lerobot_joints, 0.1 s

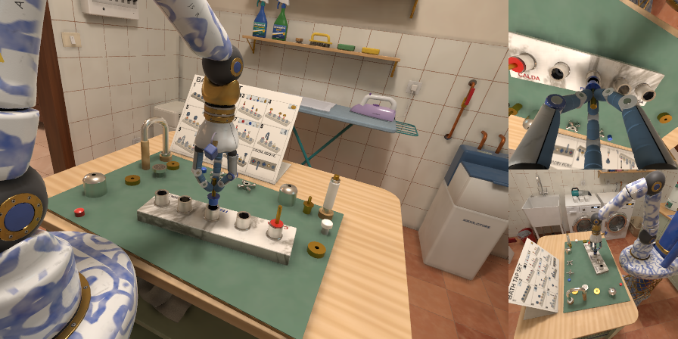R joints -9 12 -20 121 5 47 -99, 420 -61 128, 0 -1 -100, 10 99 -1, 4, tips 0 -10 146, 9 5 146, -9 5 146. Torso joints 539. Base. Camera -48 -334 440, 84 33 -44, 42 -90 13
{"j1.pos": -9.0, "j2.pos": 12.0, "j3.pos": -20.3, "j4.pos": 121.4, "j5.pos": 5.2, "j6.pos": 47.3, "j7.pos": -98.6, "grip.pos": 3, "thumb_x.pos": 0.0, "thumb_y.pos": -9.6, "thumb_z.pos": 145.7, "index_x.pos": 8.5, "index_y.pos": 4.7, "index_z.pos": 146.5, "middle_x.pos": -8.8, "middle_y.pos": 5.1, "middle_z.pos": 146.2, "t1.pos": 539.2, "forward.pos": 0.0, "left.pos": 0.0, "turn_left.pos": 0.0}

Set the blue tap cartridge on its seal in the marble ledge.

{"j1.pos": -8.6, "j2.pos": 13.6, "j3.pos": -19.9, "j4.pos": 122.5, "j5.pos": 6.1, "j6.pos": 44.7, "j7.pos": -99.4, "grip.pos": 0, "thumb_x.pos": 0.0, "thumb_y.pos": -0.7, "thumb_z.pos": 140.8, "index_x.pos": -4.7, "index_y.pos": -2.7, "index_z.pos": 138.3, "middle_x.pos": 4.4, "middle_y.pos": -2.4, "middle_z.pos": 138.0, "t1.pos": 539.2, "forward.pos": 0.0, "left.pos": 0.0, "turn_left.pos": 0.0}
